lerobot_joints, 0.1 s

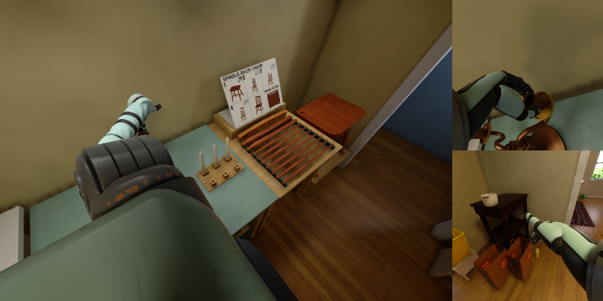R joints -28 44 44 99 56 -54 89, 277 -707 337, 74 6 -67, 8 -100 0, 0, tips 54 81 67, 19 68 88, 4 70 94. L joints -21 49 42 68 42 -91 98, 65 799 204, -3 -1 -100, 44 -90 0, 24, tips 14 -21 104, 20 -57 105, 5 -58 105. Torso joints 417. Base. Head 54 50. Camera 36 62 785, 37 52 -77, 81 -59 0
{"right_j1.pos": -27.7, "right_j2.pos": 44.3, "right_j3.pos": 44.2, "right_j4.pos": 98.9, "right_j5.pos": 55.5, "right_j6.pos": -53.7, "right_j7.pos": 89.3, "right_grip.pos": 0, "right_thumb_x.pos": 54.4, "right_thumb_y.pos": 80.5, "right_thumb_z.pos": 67.3, "right_index_x.pos": 19.0, "right_index_y.pos": 67.9, "right_index_z.pos": 88.1, "right_middle_x.pos": 4.2, "right_middle_y.pos": 70.4, "right_middle_z.pos": 93.7, "left_j1.pos": -21.3, "left_j2.pos": 48.7, "left_j3.pos": 42.0, "left_j4.pos": 68.5, "left_j5.pos": 41.8, "left_j6.pos": -91.1, "left_j7.pos": 97.5, "left_grip.pos": 30, "left_thumb_x.pos": 14.0, "left_thumb_y.pos": -21.3, "left_thumb_z.pos": 104.3, "left_index_x.pos": 19.9, "left_index_y.pos": -57.5, "left_index_z.pos": 104.9, "left_middle_x.pos": 5.1, "left_middle_y.pos": -58.4, "left_middle_z.pos": 104.8, "t1.pos": 416.6, "forward.pos": 0.0, "left.pos": 0.0, "turn_left.pos": 0.0, "pan.pos": 54.0, "tilt.pos": 50.0}

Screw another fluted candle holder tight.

{"right_j1.pos": -27.6, "right_j2.pos": 44.3, "right_j3.pos": 44.1, "right_j4.pos": 99.0, "right_j5.pos": 55.4, "right_j6.pos": -53.7, "right_j7.pos": 89.4, "right_grip.pos": 0, "right_thumb_x.pos": 54.0, "right_thumb_y.pos": 80.8, "right_thumb_z.pos": 67.1, "right_index_x.pos": 19.1, "right_index_y.pos": 68.0, "right_index_z.pos": 88.1, "right_middle_x.pos": 4.3, "right_middle_y.pos": 70.1, "right_middle_z.pos": 93.8, "left_j1.pos": -32.0, "left_j2.pos": 49.5, "left_j3.pos": 41.2, "left_j4.pos": 72.1, "left_j5.pos": 50.7, "left_j6.pos": -68.3, "left_j7.pos": 65.6, "left_grip.pos": 11, "left_thumb_x.pos": 13.6, "left_thumb_y.pos": -30.1, "left_thumb_z.pos": 102.4, "left_index_x.pos": 19.6, "left_index_y.pos": -55.5, "left_index_z.pos": 104.4, "left_middle_x.pos": 5.3, "left_middle_y.pos": -55.1, "left_middle_z.pos": 103.8, "t1.pos": 416.7, "forward.pos": 0.1, "left.pos": 0.1, "turn_left.pos": 0.0, "pan.pos": 53.9, "tilt.pos": 50.0}
